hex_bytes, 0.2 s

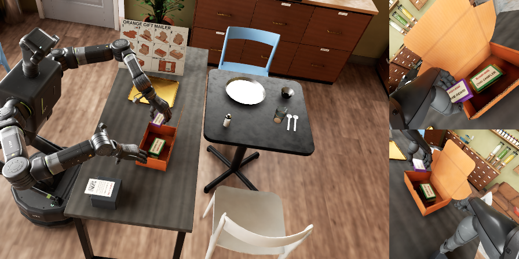R -130 1211 881, 2 99 13, 94 -6 33, 96, tips 15 -12 123, 21 105 124, 4 107 125, -13 107 122, -28 104 102. L -24 1254 1175, 0 100 1, -94 0 34, 47, tips 14 -15 125, 21 -77 126, 4 -77 125, -12 -77 122, -28 -74 109. Base. Camera 1385, 10 74 67, 99 -13 0

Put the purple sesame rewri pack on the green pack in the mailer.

800800800800800800002800800800800800800800800800800800800800800800A767668698008087AEA8F800800800800800800800800800800800800800800800800800800
